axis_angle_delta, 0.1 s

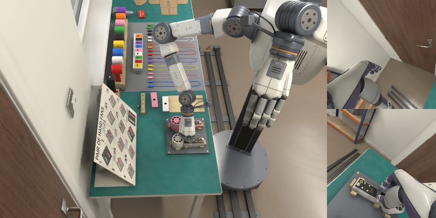R 339 -273 58, 3 5 -100, 91 42 5, 1, tips 15 36 124, 16 58 126, 7 45 63, -10 43 56, -22 42 51. L 598 -68 758, 0 0 -100, -100 0 0, 96, tips 15 12 123, 21 -106 124, 4 -106 125, -13 -107 122, -28 -104 102. Base. Camera 1110 -102 1342, -55 -23 -80, -41 91 2

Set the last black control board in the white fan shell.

right position: 0.0 0.1 -0.3; gripper: 0.0; thumb: 0.0 0.9 -0.2; index: 0.1 -0.9 -0.3; middle: 0.0 -0.1 0.0; ring: 0.0 -0.1 0.0; little: 0.1 0.0 0.0
left position: 0.0 0.0 0.0
base: 0.0 0.0 0.0
